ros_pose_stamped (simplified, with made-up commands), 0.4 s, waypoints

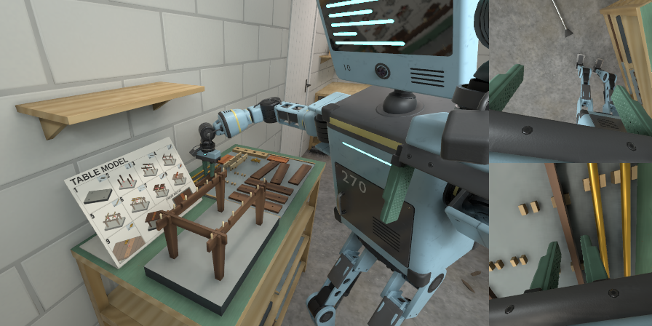R 378 -646 49, 0 0 -100, 63 -78 0, 26. L 400 318 440, 0 0 -100, 0 -100 0, 110. Base. Camera 662 416 621, -37 -83 -43, -92 40 1
right_pose: {position: {x: 0.3777, y: -0.6460, z: 0.0487}, orientation: {x: 0.943, y: 0.333, z: 0.000, w: 0.002}}
right_gripper: {position: 0.0261}
left_pose: {position: {x: 0.4000, y: 0.3183, z: 0.4399}, orientation: {x: 1.000, y: 0.002, z: -0.001, w: 0.002}}
left_gripper: {position: 0.1100}
base: {forward: 0.0000, left: 0.0000, turn_left: 0.000}

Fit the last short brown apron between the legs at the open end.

right_pose: {position: {x: 0.3783, y: -0.6463, z: 0.0286}, orientation: {x: 0.943, y: 0.333, z: 0.000, w: 0.001}}
left_pose: {position: {x: 0.4003, y: 0.3181, z: 0.4397}, orientation: {x: 1.000, y: 0.002, z: -0.001, w: 0.002}}
